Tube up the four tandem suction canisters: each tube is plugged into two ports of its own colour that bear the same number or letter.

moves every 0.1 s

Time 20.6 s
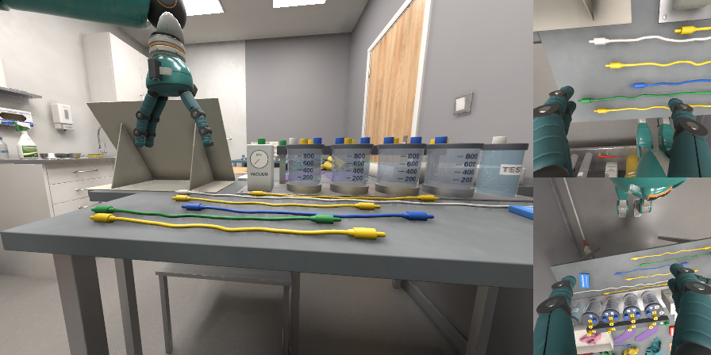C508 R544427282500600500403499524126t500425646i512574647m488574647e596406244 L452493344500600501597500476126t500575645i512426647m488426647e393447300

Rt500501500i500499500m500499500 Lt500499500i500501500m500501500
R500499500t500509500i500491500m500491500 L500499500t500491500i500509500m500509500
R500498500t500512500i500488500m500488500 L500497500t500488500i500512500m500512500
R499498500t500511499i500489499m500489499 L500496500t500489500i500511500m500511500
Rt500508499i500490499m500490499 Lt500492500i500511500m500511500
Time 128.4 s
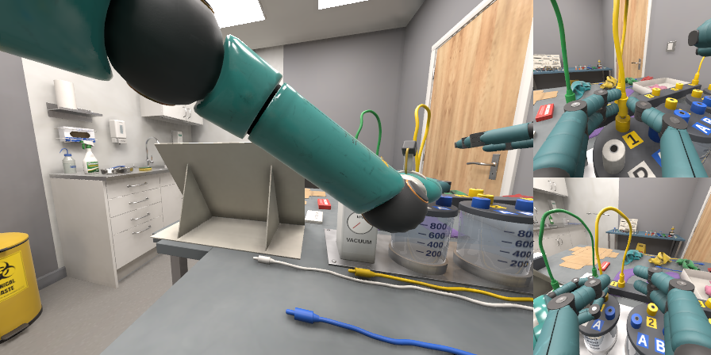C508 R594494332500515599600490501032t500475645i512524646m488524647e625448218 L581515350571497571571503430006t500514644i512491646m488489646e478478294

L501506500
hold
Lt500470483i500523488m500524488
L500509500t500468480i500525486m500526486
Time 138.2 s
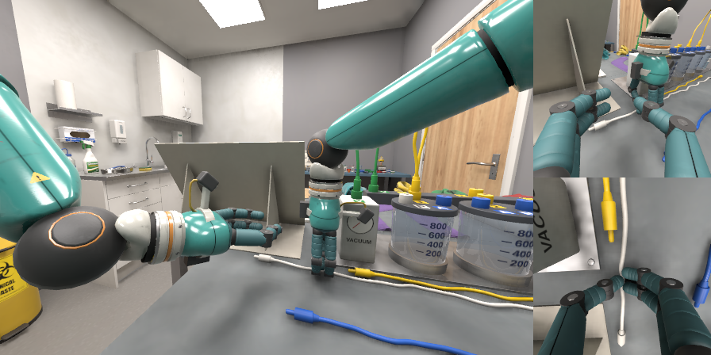C508 R526556334500600499474499403000t500494641i512507643m488508643e563470276 L498532329574518564566500425031t500525645i512476646m488476647e405467297

Rt500509496i500492498m500491498
R501506500t500510495i500491497
R500505496
R499504491t500511495i500491497m500491497
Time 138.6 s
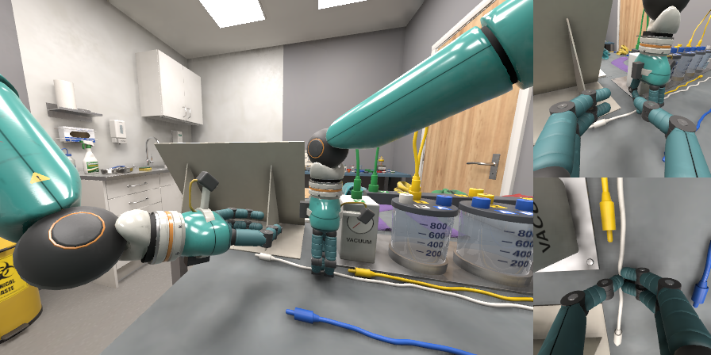C508 R526556334500600500474500403000t500493641i512506643m488506643e563470275 L498532329574518564566500425031t500525645i512476646m488476647e405467297

R497503482
R494503474i500491497m500492497
R493503470t500512495e509484496
R493503471t500513494m500491496
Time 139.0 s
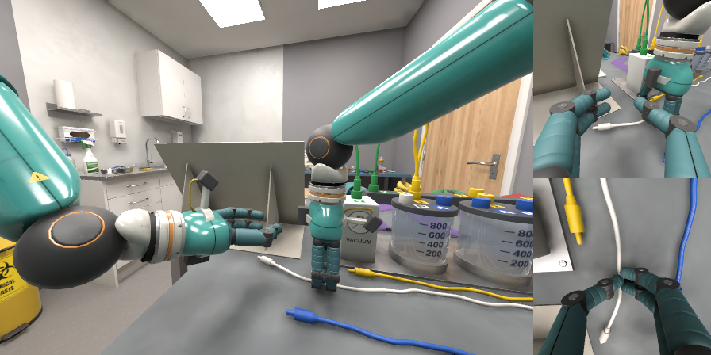C508 R524556324500600500474500403000t500493642i512505644m488505644e567464274 L498532329574518564566500425031t500525645i512476646m488476647e405467297

R494503477i500491496
R496503484t500513493i500490496m500490496
R498503491
hold
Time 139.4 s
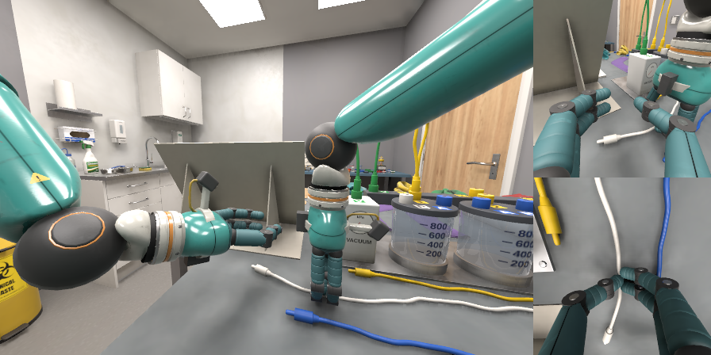C508 R522556318500600500474500403000t500493642i512505644m488505644e569461273 L498532329574518564566500424031t500525645i512476646m488476647e405467297

Rt500514493
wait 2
Rt500507496i500497498m500497498
Rt500493501i500509501m500509501
R500504498t500483503i500517503m500517503
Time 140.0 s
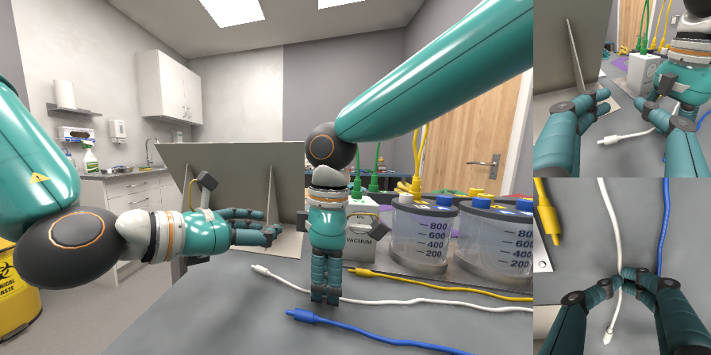C508 R522556318500600500474500403000t500492642i512508644m488508644e569461273 L498532329574518564566500425031t500525645i512476646m488476647e405467297

Rt500481504i500518503m500519503
Rt500481504i500518503m500518503
R501505498t500485503i500515502m500515502
Rt500488502i500512502m500512502
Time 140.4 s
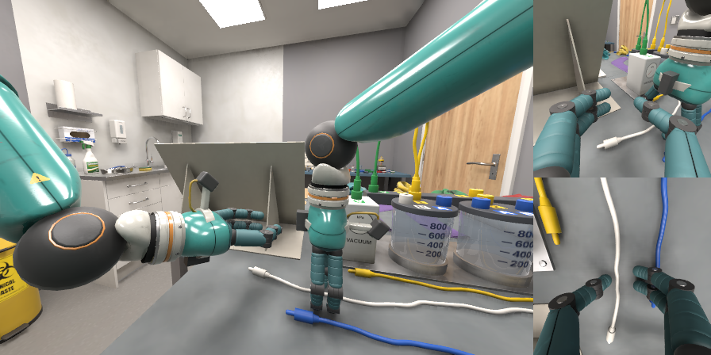C508 R522556318500600500474500403031t500476645i512524646m488524646e569461273 L498532329574518564566500425031t500525645i512476646m488476647e405467297

Rt500490501i500509501
Rt500496501i500504501m500504501
Rt500510498i500493499m500494499
R501502498t500520495i500486497m500487497
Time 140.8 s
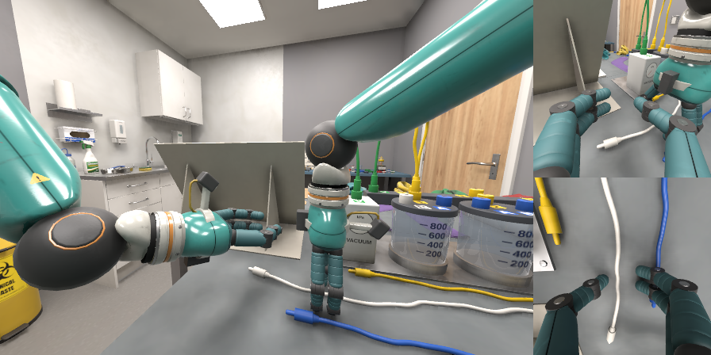C508 R522556318500600500474500403031t500476644i512524646m488524646e569461273 L498532329574518564566500424031t500525645i512476646m488476647e405467297

R501497498t500524492i500482495m500483495
R500487501t500515494m500487496
R499477501t500487505i500508503m500508503e501484496
R500475500e502482495
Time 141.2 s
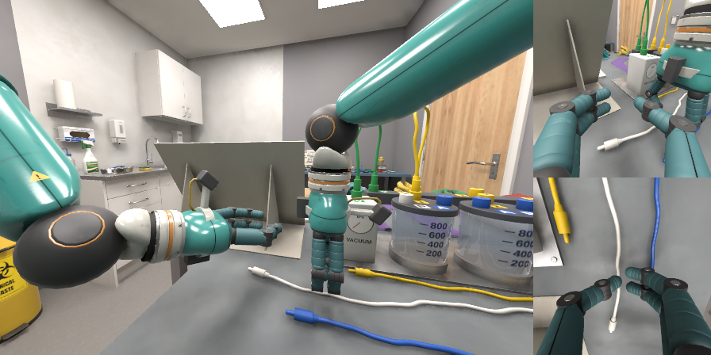C508 R522549318500600500474500403013t500486643i512516644m488516644e570457272 L498532329574518564566500424031t500525645i512476646m488476647e405466297

R501477499e503485496
R500483500i500505501
R500489500
R500494500t500499500
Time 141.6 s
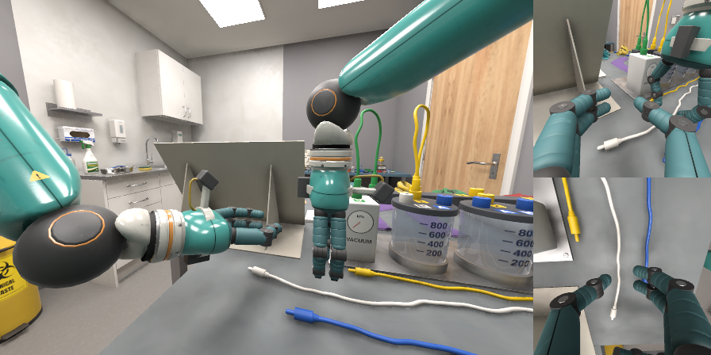C508 R522542318500600500474500403030t500476646i512523646m488523646e571452271 L498532329574518564566500425031t500525645i512476646m488476647e405466297

R500499500
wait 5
R500501500
hold
hold
hold
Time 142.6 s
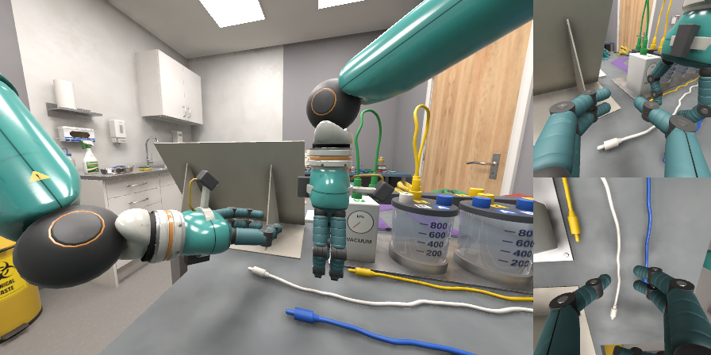C508 R522542318500600500474500403030t500476646i512523646m488523646e571452271 L498532329574518564566500425031t500525645i512476646m488476647e405466297

R504497500502500500500
R510492500505500499500
R519485500508500498500
R527479500512499497500e520472483
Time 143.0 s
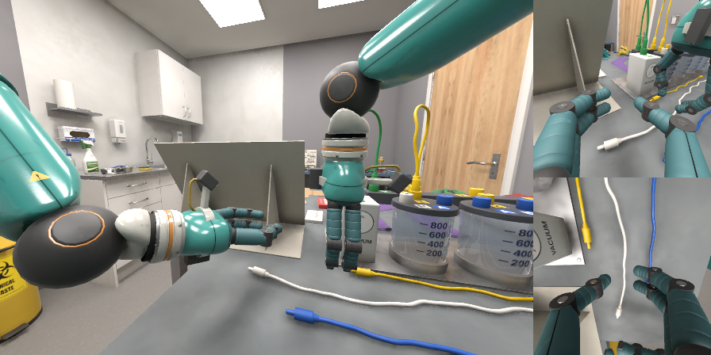C508 R529537318502600509475509404030t500476646i512523646m488523646e575447268 L498532328574518564566500424031t500525645i512476646m488476647e405466297

R536473500516499496500e524465476
R539473501517499496500e525467473
R532493505513499497500e517485484
R521516510508500497500e507505499
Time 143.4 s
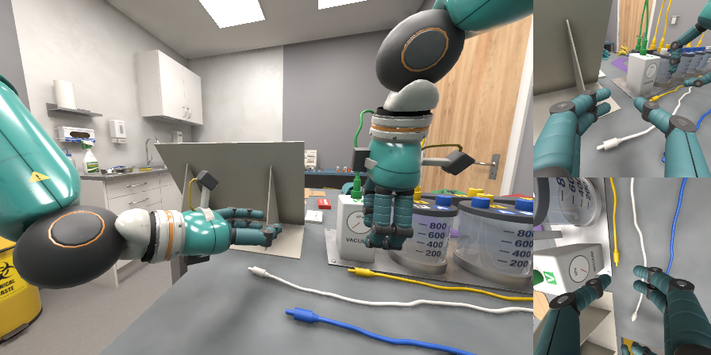C508 R543531321507595531477531408031t500476646i512523646m488523647e585435259 L498532329574518564566500424031t500525645i512476646m488476647e404467297

R511527512504500498500e500515508
R504526511e497516510
R502520507e496513508
R501512503
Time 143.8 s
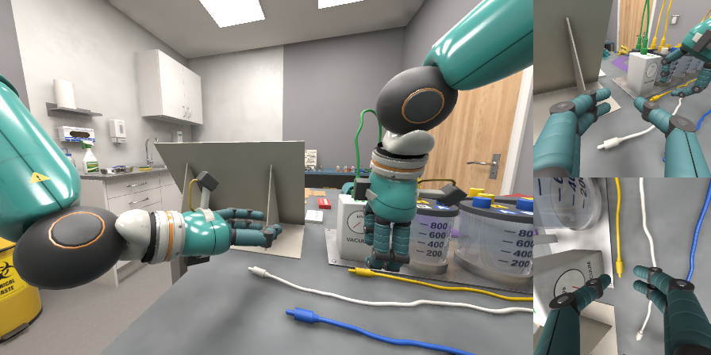C508 R546541324508594533477534409031t500476646i512523646m488523647e584442262 L498532328574518564566500425031t500525645i512476646m488476647e405467297

R500504502
R500504500
hold
hold
hold
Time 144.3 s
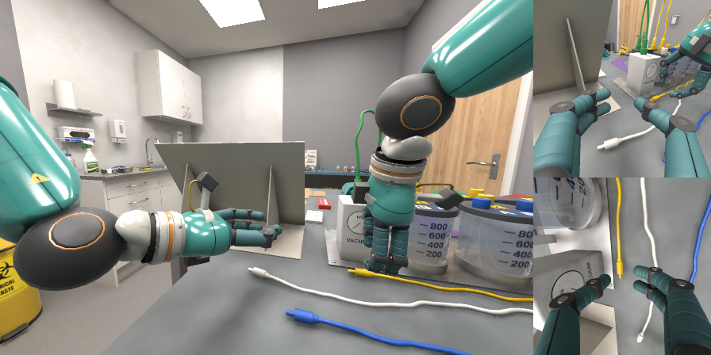C508 R546542325508594533477534409031t500476646i512523646m488523647e584443263 L498532328574518564566500424031t500525645i512476646m488476647e405467297

hold
hold
R500499500
hold
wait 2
